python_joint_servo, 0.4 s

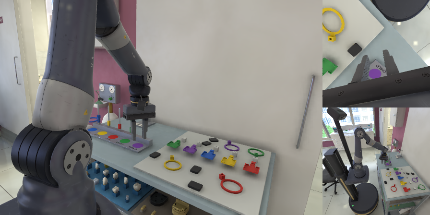R joints -12 20 106 -1 55 -49, 402 68 103, -1 -1 -100, -88 48 1, 31. Torso joints 492. Base. Camera -121 -366 383, 81 53 -24, 55 -83 4
arm.servo_j([-0.201, 0.355, 1.849, -0.009, 0.953, -0.862])
arm.gripper.move(0.031)
torso.move(0.492)
base.move(0.000, 0.000, 0.000)

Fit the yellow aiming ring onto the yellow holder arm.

arm.servo_j([0.057, 0.504, 1.707, -0.004, 0.934, -0.678])
